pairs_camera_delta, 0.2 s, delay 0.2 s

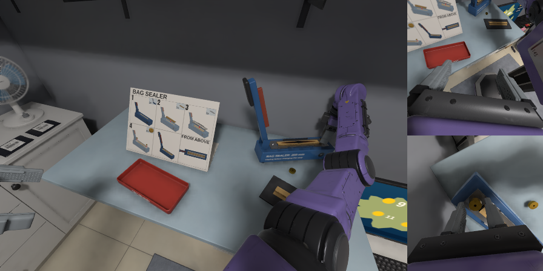R 539 10 770, 1 76 65, -51 56 -65, 40. L -315 109 311, 69 22 69, 50 54 -68, 94. Base. Camera 1452, 0 -76 -65

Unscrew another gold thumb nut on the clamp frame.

R: position x=+0 y=+4 z=+4 rotation rx=+0.1 ry=+0.0 rz=+0.0 | L: position x=+0 y=+0 z=+0
